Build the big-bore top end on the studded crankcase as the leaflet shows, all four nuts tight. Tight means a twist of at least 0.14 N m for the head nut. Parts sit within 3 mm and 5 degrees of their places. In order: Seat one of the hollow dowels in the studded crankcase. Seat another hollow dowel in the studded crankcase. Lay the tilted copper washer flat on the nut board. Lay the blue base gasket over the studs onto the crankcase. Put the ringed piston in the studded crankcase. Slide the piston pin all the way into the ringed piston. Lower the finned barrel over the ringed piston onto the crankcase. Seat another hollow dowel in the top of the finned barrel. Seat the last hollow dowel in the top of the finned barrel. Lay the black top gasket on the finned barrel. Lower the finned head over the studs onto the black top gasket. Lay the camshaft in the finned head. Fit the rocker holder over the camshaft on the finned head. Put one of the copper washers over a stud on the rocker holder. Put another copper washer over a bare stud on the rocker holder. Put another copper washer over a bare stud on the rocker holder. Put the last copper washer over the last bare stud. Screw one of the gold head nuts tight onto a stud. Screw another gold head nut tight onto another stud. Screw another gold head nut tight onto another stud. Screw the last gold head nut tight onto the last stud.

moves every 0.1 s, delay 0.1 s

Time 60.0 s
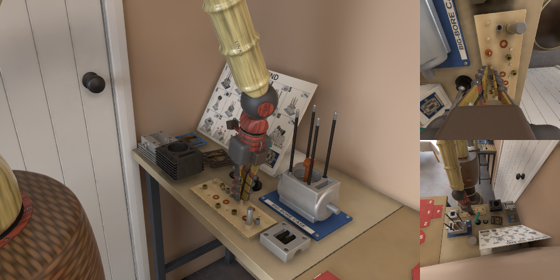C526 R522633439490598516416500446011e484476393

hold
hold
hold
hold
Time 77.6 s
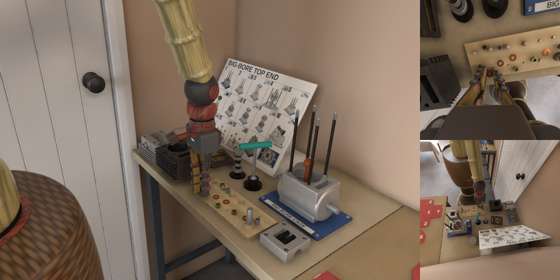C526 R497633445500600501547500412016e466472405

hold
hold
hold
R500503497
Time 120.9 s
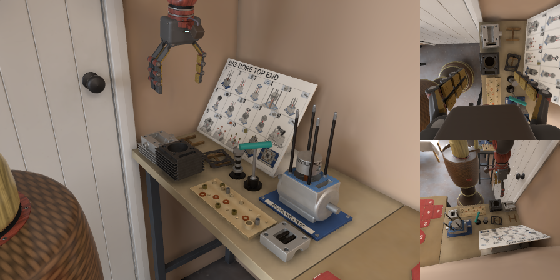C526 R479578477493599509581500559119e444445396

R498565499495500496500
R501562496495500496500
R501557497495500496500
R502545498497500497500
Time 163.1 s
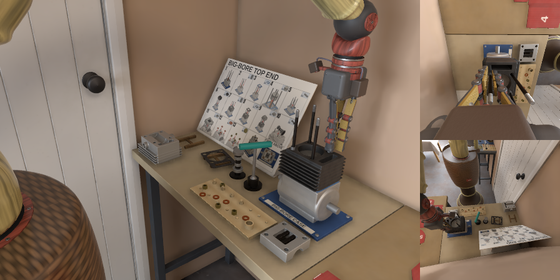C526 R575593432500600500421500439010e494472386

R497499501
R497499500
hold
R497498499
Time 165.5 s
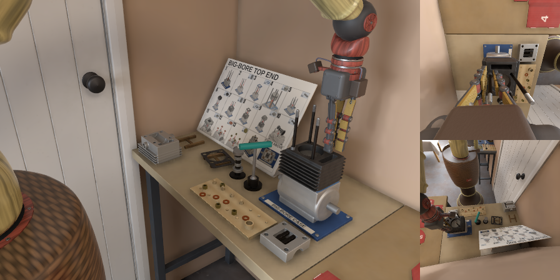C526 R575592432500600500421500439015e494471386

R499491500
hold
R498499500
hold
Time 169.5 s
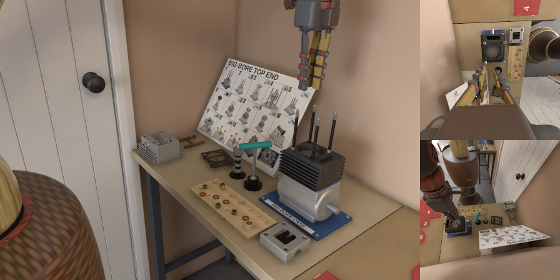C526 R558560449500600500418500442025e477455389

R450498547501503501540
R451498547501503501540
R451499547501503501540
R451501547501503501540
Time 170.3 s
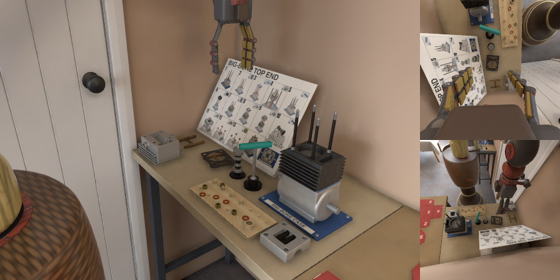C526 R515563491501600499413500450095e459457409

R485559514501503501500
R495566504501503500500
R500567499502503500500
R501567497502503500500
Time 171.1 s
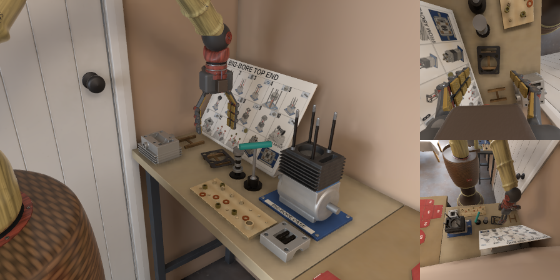C526 R507616499500600499409499458101e464484426

R502532497501501499500
R502515498
Re503506505
hold
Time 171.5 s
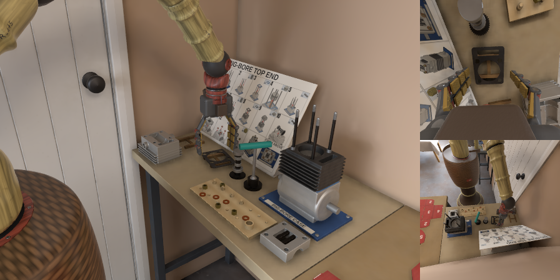C526 R507632499500600499408500460101e466494429

hold
R500499498
hold
R501499498
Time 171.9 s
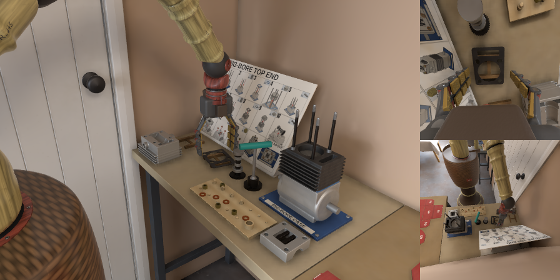C526 R507632499500600500408500460101e466493429

R501499497
hold
hold
hold
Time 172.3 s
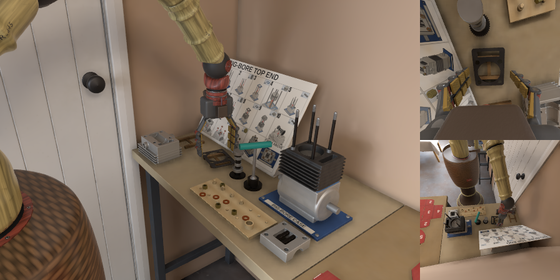C526 R507632499500600500408500460101e466494429

R502502499
R503507499
R502509499
R500508499501500500500
R500503499
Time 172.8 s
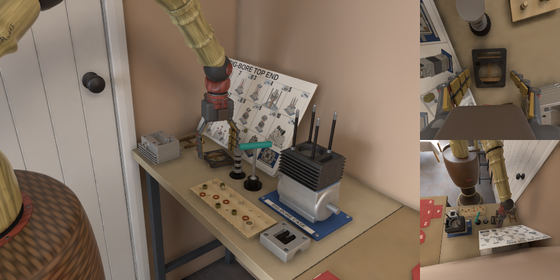C526 R508635499500600499408500460101e467496430

hold
hold
R500498498500500500478
hold
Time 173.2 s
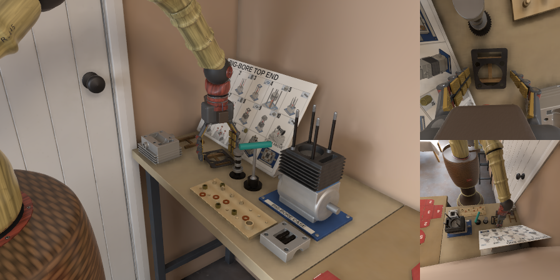C526 R508636499500600500408500460101e467497430

hold
hold
R500498499
hold
hold
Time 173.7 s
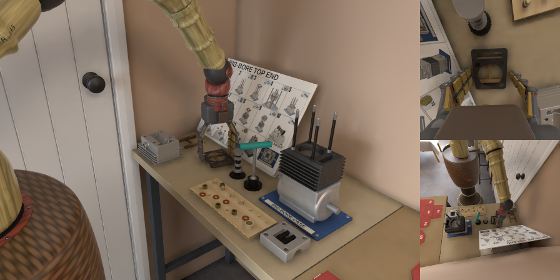C526 R508636499500600500408500460087e467497430

hold
hold
hold
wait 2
R500487499
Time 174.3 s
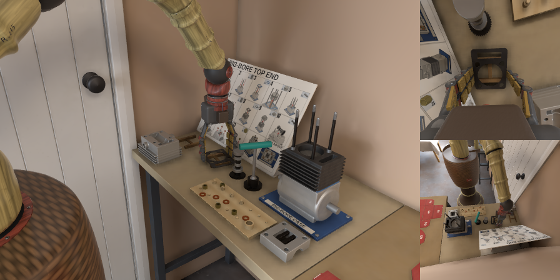C526 R508636499500600500408500460083e467497430

R500473499
R500456499500499500500
R499446497500498501500
R500438498500497500500
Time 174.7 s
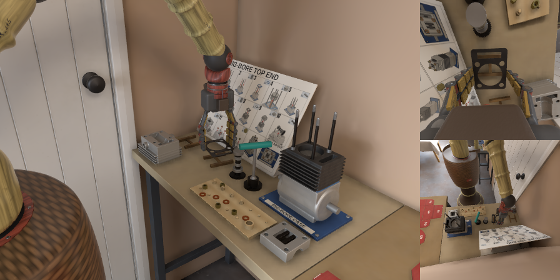C526 R508620499500600501409500459083e465485426

R500435498499497500500
R500433499499497501500
R501432499500497501500
R504433496500497500500
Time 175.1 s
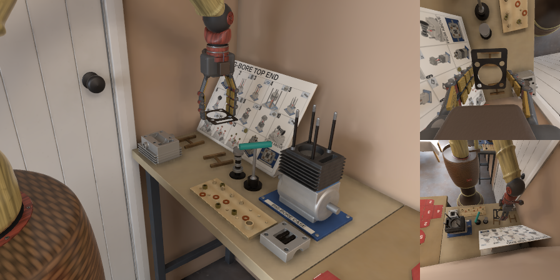C526 R508592499500600501411500455083e461470419

R508435490499498500500
R517443478499498501500
R528454467500497501500
R537471458500497500500
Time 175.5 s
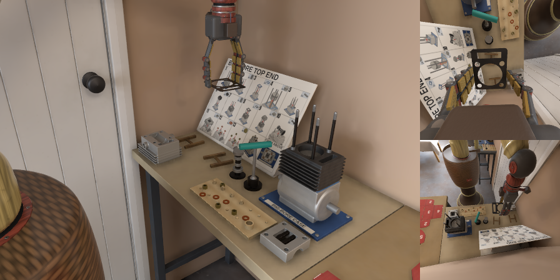C526 R515568490500600501413500451083e460458409

R541485452499497500500
R542495450499497500500
R543498450
R543499449499498499500
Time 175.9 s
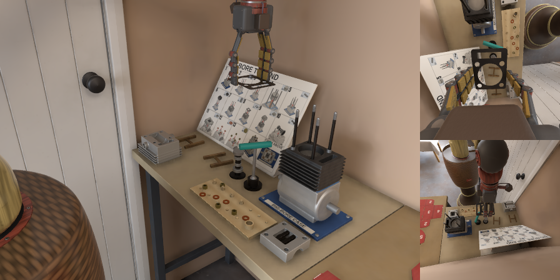C526 R531565472499600501414500448083e465454400

R543498449499497499500
R542498450500497500500
R542498451500497500500
R540498453499497499500
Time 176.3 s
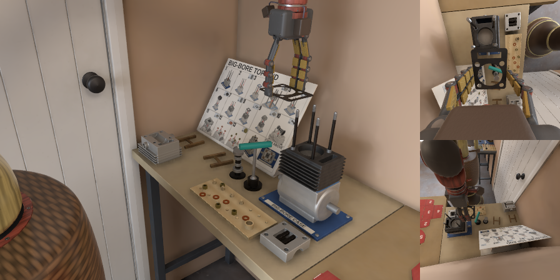C526 R550565451499600501417500445083e473453390

R535499458499498499500
R524504470
R514509482500499499500
R505506493
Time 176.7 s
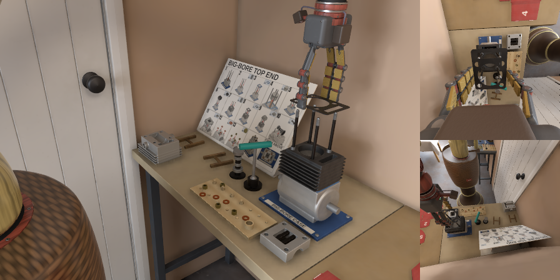C526 R564567435499600501418500443083e481455383

hold
hold
hold
hold
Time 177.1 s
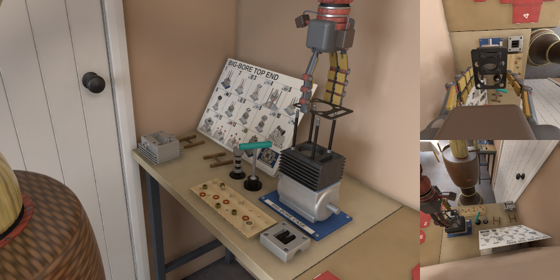C526 R564568434500600501418500442083e482456383

hold
hold
R498498501
hold
hold
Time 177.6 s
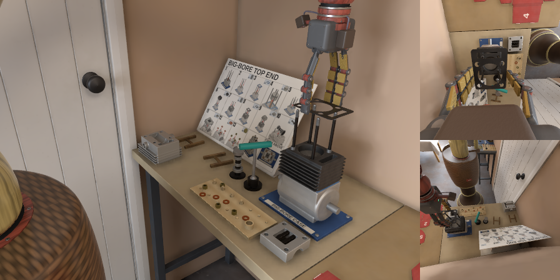C526 R565568434500600501418500442083e482456383

hold
R497505500499500500500
R497512500
R498519500
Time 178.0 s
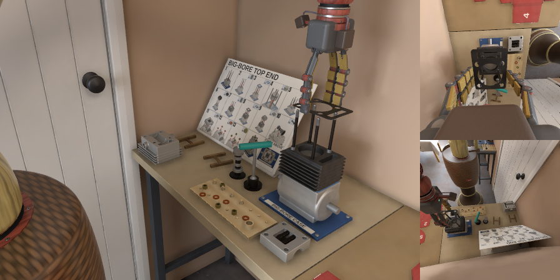C526 R564570434500600500418500442083e483457384

R498523500
R498531499
R498536499
R498533499
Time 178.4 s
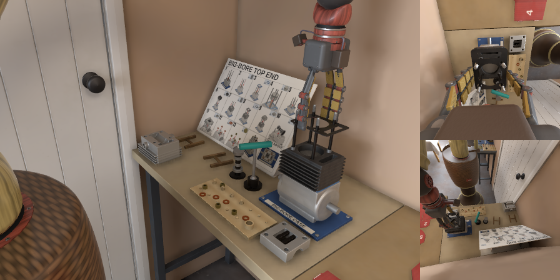C526 R564583434499600500418499442083e486463386

R499524500
R498512500
hold
hold
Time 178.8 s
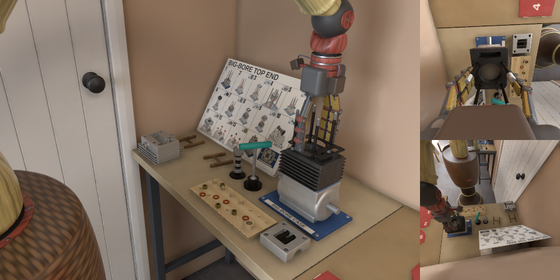C526 R564592434499600500418499442083e488466387

hold
R499500500497500501500
R500502501494500501500
R500503502494500501500
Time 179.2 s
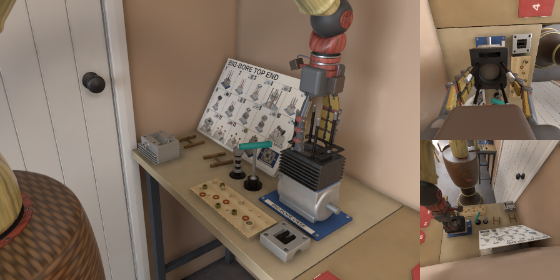C526 R564592434499600498418498442083e488467388

R499503501495500500500
R498501499497500500500
R498500499
hold
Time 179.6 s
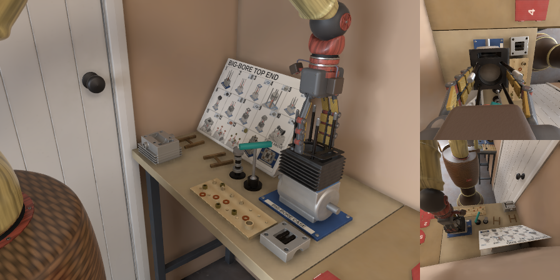C526 R564594435498600491418493443083e490470391

R498499498
R498499497
hold
R500498498
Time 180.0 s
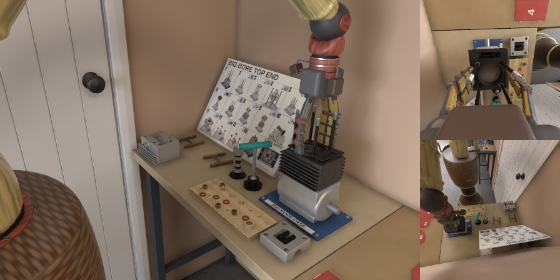C526 R564595434498600491419493442083e490470391

hold
R500499500
R500499501
R498499501
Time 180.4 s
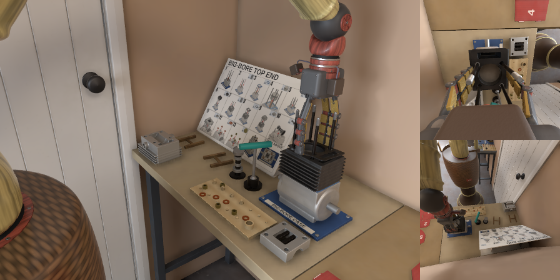C526 R564595434498600491419493442083e490470391

R497499501
R496499500
R496499498501500499500
R498498497
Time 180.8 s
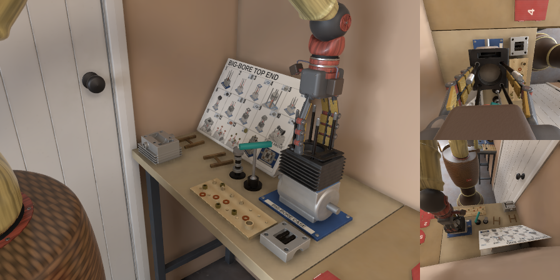C526 R564595434498600491418493443083e490470391

R499498497502499500500
R499499498504499500500
R499499499505500499500
R499498499504500499500
